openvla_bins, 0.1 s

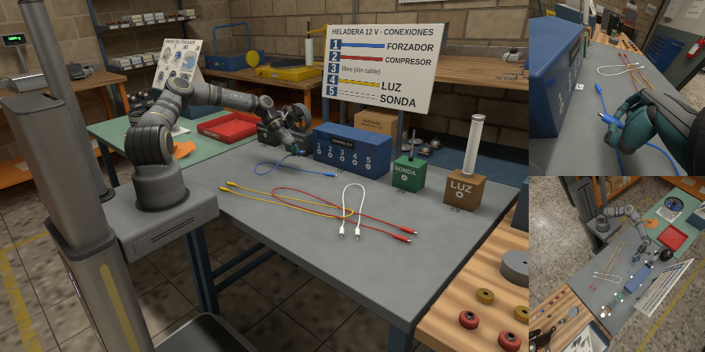R 121 -76 1266, 49 71 51, 22 46 -86, 3, tips 15 27 90, 16 48 92, 5 38 54. Base. Camera 573, -9 -89 -46

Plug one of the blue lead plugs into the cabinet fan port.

121 124 140 125 114 120 0 128 128 128 128 128 128 128 128 128 128 128 128
